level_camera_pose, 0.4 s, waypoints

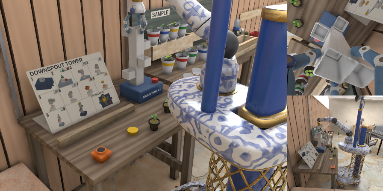R -37 331 1441, -3 100 0, -74 -2 68, 65, tips 0 -38 146, 37 20 147, -37 20 146. Base. Camera 710, 0 45 90, 100 0 0
R491583610497600500426498568065t500500500i500500500m500500500 B500500500

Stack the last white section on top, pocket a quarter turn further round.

R491582610497600500426498568096t500481501i514509500m486509500
